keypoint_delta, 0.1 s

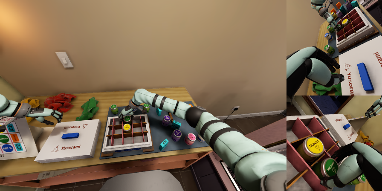R -101 544 350, -1 100 1, -97 0 -26, 47, tips 12 9 104, 19 69 105, 3 69 105. L -453 443 263, 0 100 0, -86 0 -52, 15, tips 13 -25 104, 18 -53 106, 3 -54 105. Base. Camera 646, 0 69 72, 100 -1 0

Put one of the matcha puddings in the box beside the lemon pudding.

R501483500510499503489499497t500494500i500506500m500505500 L500500500504500502496500497t500501500i500499500m499500500 B500500500
